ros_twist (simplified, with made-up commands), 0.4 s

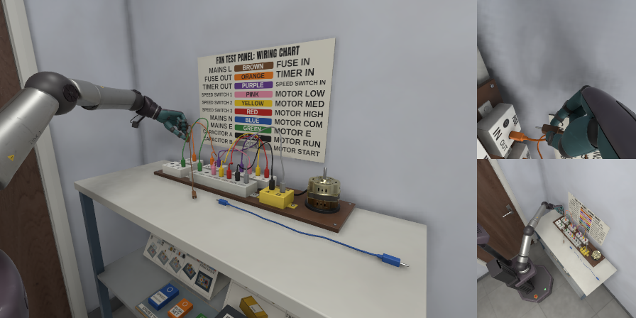R 752 221 144, 18 -70 -69, 98 19 6, 1, tips 15 35 124, 16 58 126, 7 45 62, -10 43 56, -22 42 51. Base. Camera 106 -543 302, 77 59 -25, 60 -80 0

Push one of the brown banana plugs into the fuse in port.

twist: {linear: {x: -0.001, y: 0.001, z: -0.086}, angular: {x: -0.03, y: 0.03, z: -0.04}}
gripper: {position: 0.000}
thumb: {thumb_x: 0.000, thumb_y: 0.000, thumb_z: 0.000}
index: {index_x: 0.000, index_y: 0.000, index_z: 0.000}
middle: {middle_x: 0.000, middle_y: 0.000, middle_z: 0.000}
ring: {ring_x: 0.000, ring_y: 0.000, ring_z: 0.000}
little: {little_x: 0.000, little_y: 0.000, little_z: 0.000}
cmd_vel: {linear: {x: 0.000, y: 0.000}, angular: {z: 0.000}}
